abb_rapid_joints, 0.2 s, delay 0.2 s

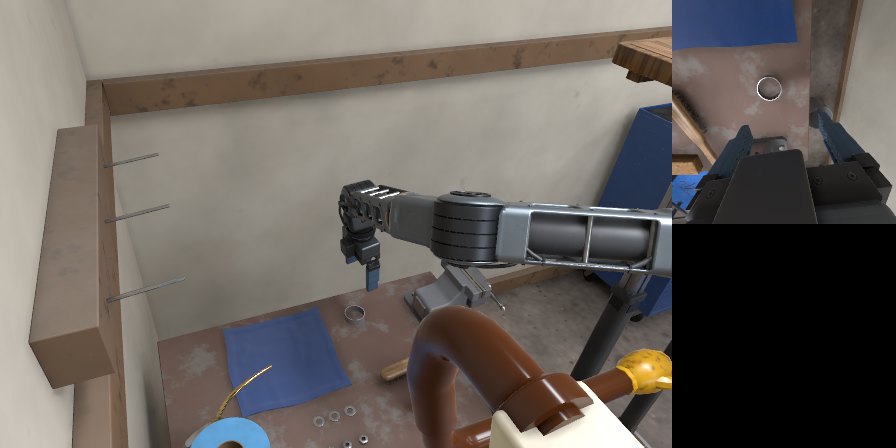R joints 24 90 117 71 75 62 84, 657 -532 132, -10 -4 -99, 9 -100 3, 94. Torso joints 495. Camera 1061 258 928, -31 -74 -60, -93 37 3
MoveAbsJ [24.2,89.9,117.3,71.4,74.7,61.9,84.1], vmax, fine, tool0;
g_MoveTo 94.0;
Set_torso [494.7];

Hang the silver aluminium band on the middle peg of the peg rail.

MoveAbsJ [27.0,87.6,124.8,67.4,77.7,56.6,87.5], vmax, fine, tool0;
